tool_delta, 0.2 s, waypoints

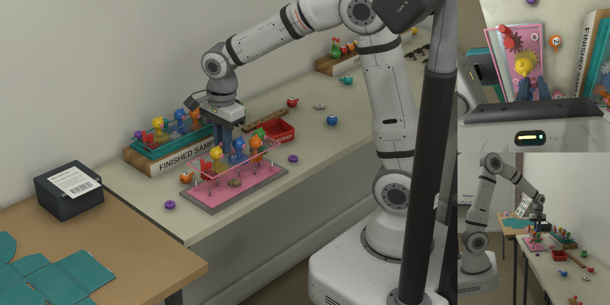R -35 842 1423, 0 100 1, -68 -1 73, 17. Camera 945, -1 52 86, 100 3 0

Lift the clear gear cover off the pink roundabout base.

R504500477500501510483
